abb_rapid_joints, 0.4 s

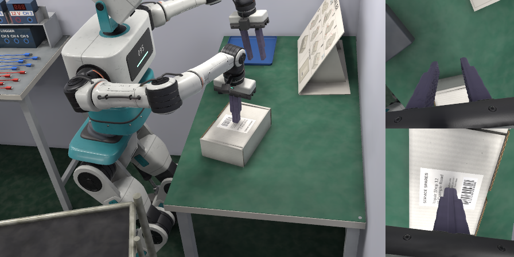R joints 103 16 -101 87 -73 80 -8, 459 -13 99, -4 8 -100, -97 22 6, 0. L joints 93 48 -69 102 -90 104 -49, 485 229 201, 17 -5 -99, 96 -21 17, 40. Torso joints 299. Base. Camera 817 -1302 1118, -30 73 -61, 95 29 -12
T_ROB_R: MoveAbsJ [102.9,15.8,-101.0,87.3,-73.2,79.9,-8.4], vmax, fine, tool0;
T_ROB_R: g_MoveTo 0.0;
T_ROB_L: MoveAbsJ [92.5,48.2,-68.7,102.4,-89.5,104.4,-48.7], vmax, fine, tool0;
T_ROB_L: g_MoveTo 40.1;
Set_torso [299.0];
Set_base [0.0,0.0,0.0];

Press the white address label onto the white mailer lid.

T_ROB_R: MoveAbsJ [103.8,16.5,-103.8,97.5,-77.8,74.5,0.7], vmax, fine, tool0;
T_ROB_R: g_MoveTo 0.2;
T_ROB_L: MoveAbsJ [92.4,48.1,-69.0,102.9,-90.1,104.2,-48.2], vmax, fine, tool0;
Set_torso [301.1];
